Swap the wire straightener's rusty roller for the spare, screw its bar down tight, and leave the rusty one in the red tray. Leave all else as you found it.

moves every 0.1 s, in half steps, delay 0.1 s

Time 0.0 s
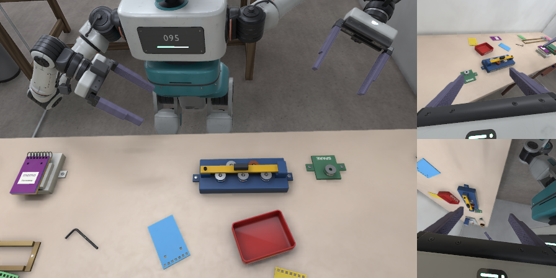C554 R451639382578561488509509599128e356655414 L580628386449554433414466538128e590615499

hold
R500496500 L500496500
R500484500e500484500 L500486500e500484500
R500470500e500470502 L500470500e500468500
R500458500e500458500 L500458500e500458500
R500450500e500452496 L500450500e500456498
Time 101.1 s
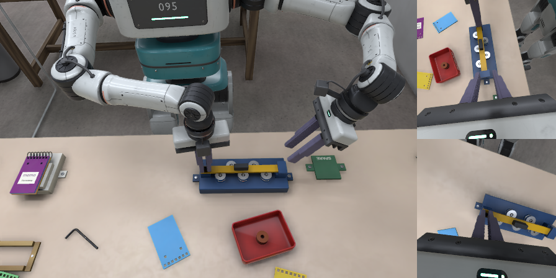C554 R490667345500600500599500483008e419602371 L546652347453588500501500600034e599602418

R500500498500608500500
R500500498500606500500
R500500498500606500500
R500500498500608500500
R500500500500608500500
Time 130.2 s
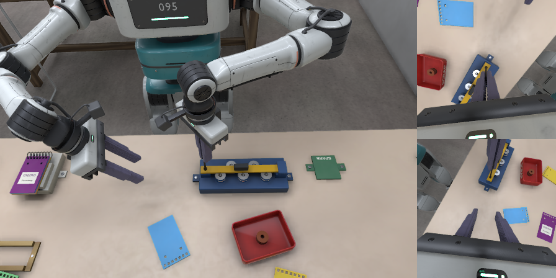C554 R449648335545588512525500403051e369605381 L491654346501600501439500579005e558587378

hold
L498500500500494502500
L498500500500482502500
L498500500500478502500
L498498500498478502500
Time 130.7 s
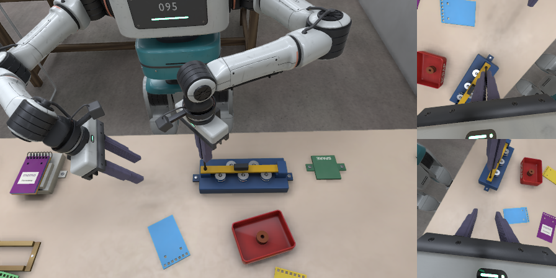C554 R449648335545588512525500403051e369605381 L491654346500600501429500571005e558587379

L498498500498484500500
L498498500500494500500
L498488500
L498478500500500502500e506484504
L502470500502496506500
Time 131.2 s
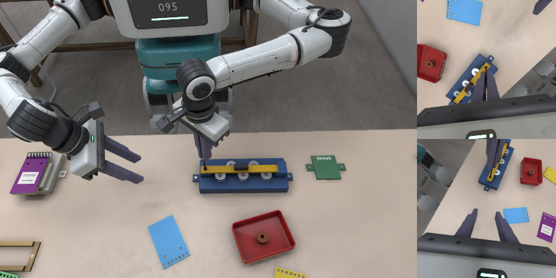C554 R449647335546588512525500403051e369605381 L490650346499600500426499567004e558585379

L506468500503488512500
L508478497506476524500
R502500500500500500475 L510490497510464537500
R512498499500500502500 L512496495511460545500
R526494500500500504500 L513496493511460545500
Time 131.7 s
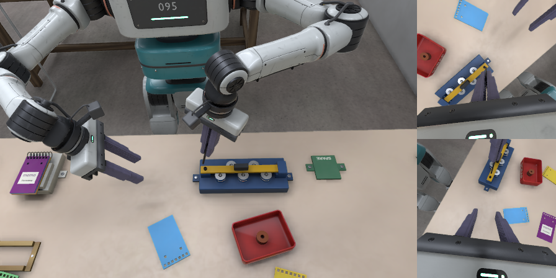C554 R451647335545589512525500403040e370605381 L493646345468595503415470543004e573589386

R548490503497500508500 L513496493513458545500
R568486503495500512500 L513496491513458545500
R586482504495500514500 L515494489511460543500
R594480504497500516500 L517492489511460543500
R596478505497500516500 L517492489511458543500
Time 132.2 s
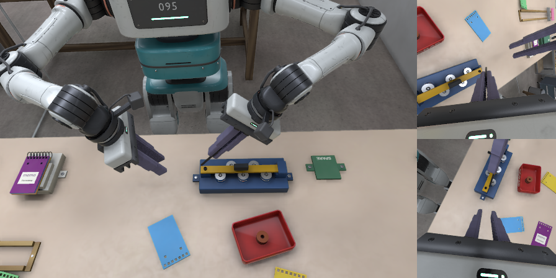C554 R469643336535593509525500403026e387599373 L497645343436576494423436508004e590600402

R596480503495500514500 L517492489511460543500
R590484504495500512500 L515492491508468535500
R576492505495500510500 L511494493504478524500
R552502504498500506500 L504498496503488512500
R530510504 L500500498
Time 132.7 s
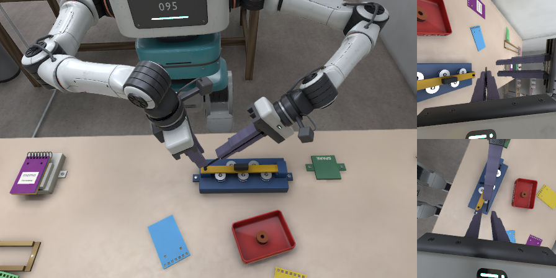C554 R491640337524597507525500403026e412592370 L500643341420557479445418485004e598605416

R512508503
hold
R500500500498500500500
hold
hold
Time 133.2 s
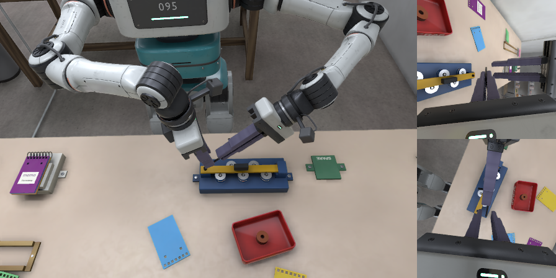C554 R493642337524597506525499403026e413592370 L500643341420557479445418485004e598605415

R502504498
R504512500502502500500
R508518501
R508520501502502500500
R506518500502502500500
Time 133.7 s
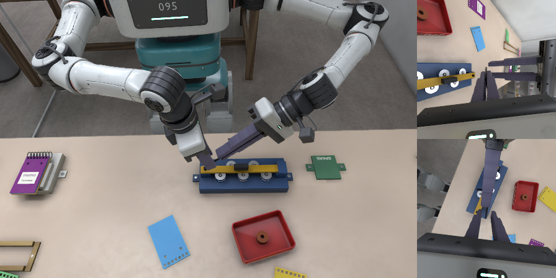C554 R494645337524597507524501403026e414594370 L500643341420557479445418485004e598605415

R506514500502502500500
hold
hold
R500500500500500500474
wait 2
R500502500
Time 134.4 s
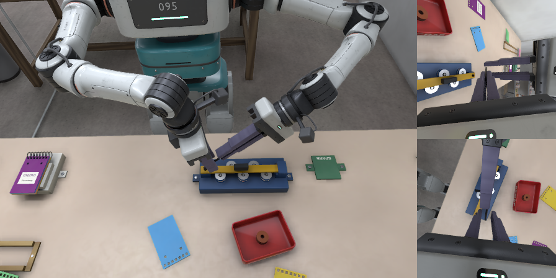C554 R495647337524597507523502403026e415595370 L500643341420557479445418485004e598605415

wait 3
R500500498500502500500
hold
hold
L500500502500500500524
hold
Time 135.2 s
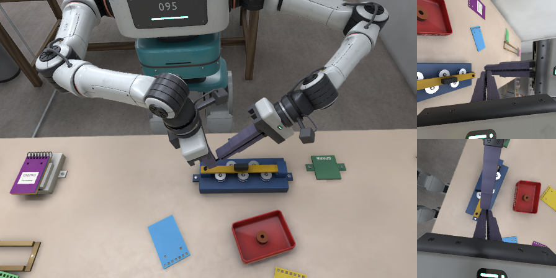C554 R495647338524597507523502403005e415595370 L500643341420557480445418485004e598605415

hold
hold
hold
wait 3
L504496500
L514490503
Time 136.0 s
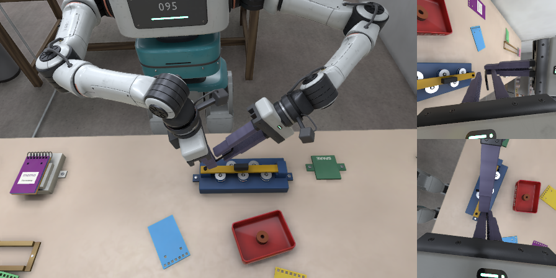C554 R495647337524597507522502403005e415595370 L501642341420557480445418485028e598604416

R494502500 L530478508
R486508497 L549464513
R468518492498492502500 L565456514496502496540
R447524482496480504500 L577458515493508489540
R432522475494466506500 L577470511487516479540
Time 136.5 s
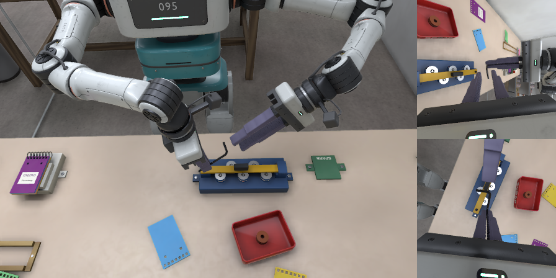C554 R488650335522597507529500404005e410596370 L515633344422559479442420489028e602600424

R426518471491452509500 L570490503480524465540
R426512469487442511500 L562506496473530454540e497478486
R426510467487440511500 L557512492471532452540
R426508467487440511500 L555512492471532454540
R426508469487440513500 L553512492473530454524
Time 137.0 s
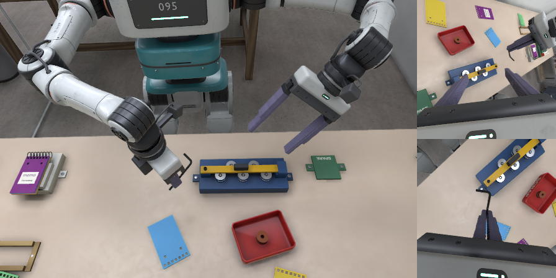C554 R468654327510599505574496432005e403596370 L532634344445581480417450525123e602596423

R426510467485440511500 L547510491477526458500
R428508465487440509500 L535506492482520469500
R428508465485440509500 L520504495489512483500
R432508465486440505500 L508502499496504494500
R432510465484440501500 L502500500
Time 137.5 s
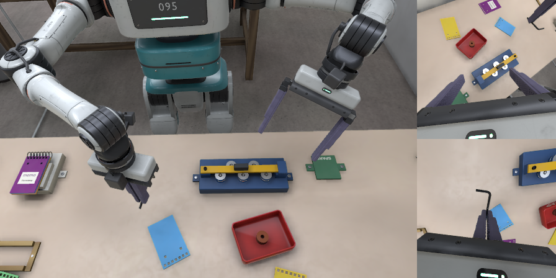C554 R448656317501600494599498484005e392595372 L541635342463590476413476544128e601594422

R432510465484440497500
R434508465484440495500
R436508468484440495500
R436508468484440495500
R436508468484440495500
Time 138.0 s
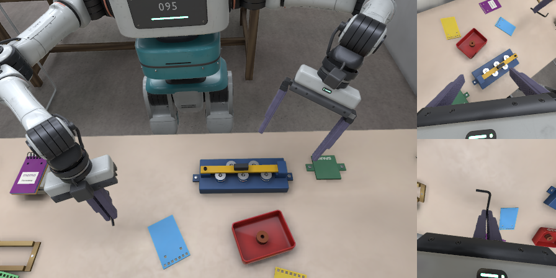C554 R429659307512598483591496541005e374598378 L541635342463590476413476543128e601594422

R436510468484440495500
R436516468484440493500
R448530474486448495500
R463550483490464497500
R481562491494480500500
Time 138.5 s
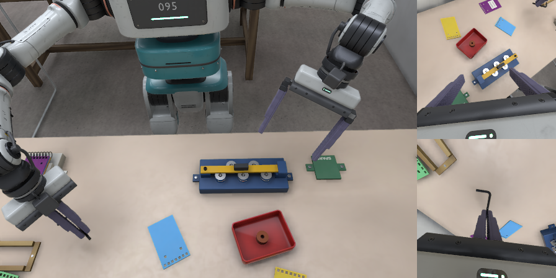C554 R414666300527594480561499579005e367604383 L541635342463590476413476543128e601594422

R494562496
R500552498
R500536500
R500524502
R500518500
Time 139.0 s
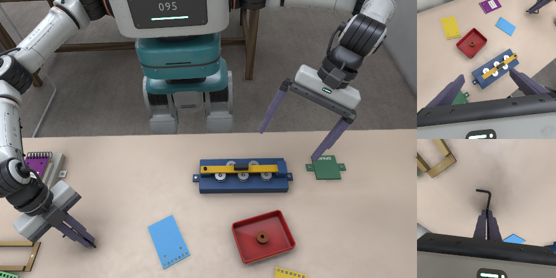C554 R414679299527594480558500581005e368610383 L541635342463590476413476543128e601594422

R500512500500500500521
hold
hold
hold
hold
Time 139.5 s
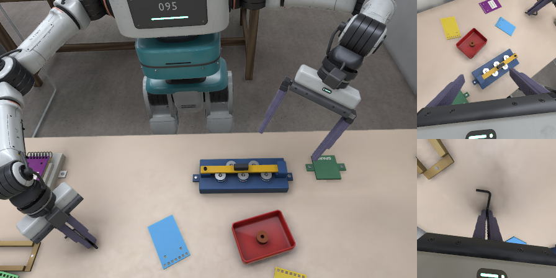C554 R414680300528594480558500581025e368610383 L541635342463590476413476543128e601594422

hold
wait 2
R500488500
R500474500500500500540
R500450502500500500540
R499428508500500500540
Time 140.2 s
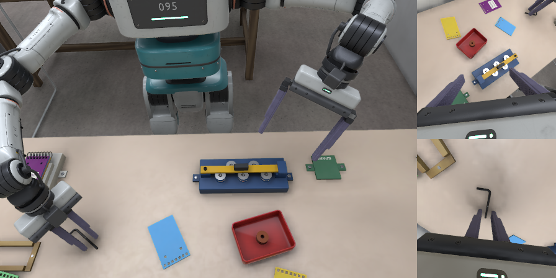C554 R414674300527594480558500581026e367608383 L541635342463590476413476543128e601594422

R501412520500500500540
R500408530500500500540
R498412530500500500540
R500424528502500498540
R501448520502500498540
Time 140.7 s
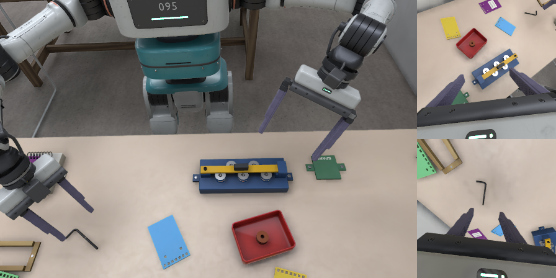C554 R413653306527594479559501581093e361598386 L541635342463590476413476543128e601594422

R499470512500500500524
R500486504
R500496500
hold
hold
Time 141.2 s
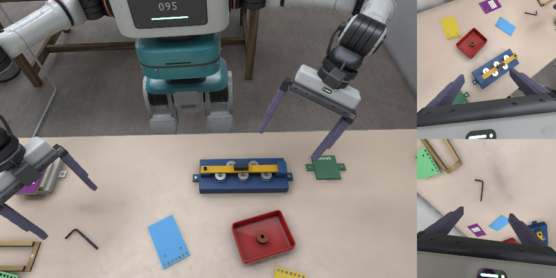C554 R413646308528594479559500581128e360597387 L541635342463590476413476543128e601594422

hold
hold
hold
hold
hold
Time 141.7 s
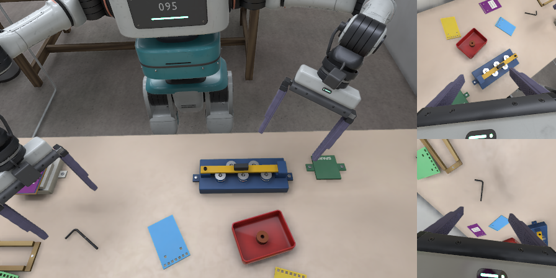C554 R413647308528594480559500581128e360597387 L541635342463590476413476543128e601594422

hold
hold
hold
hold
hold
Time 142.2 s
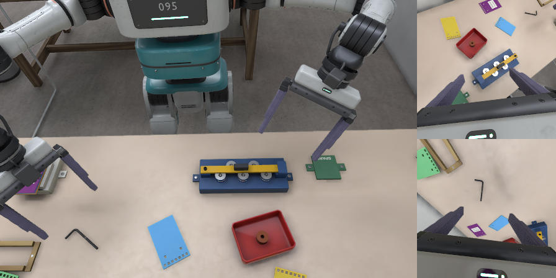C554 R413647308528594480559500581128e360597387 L541635342463590476413476543128e601594422

done
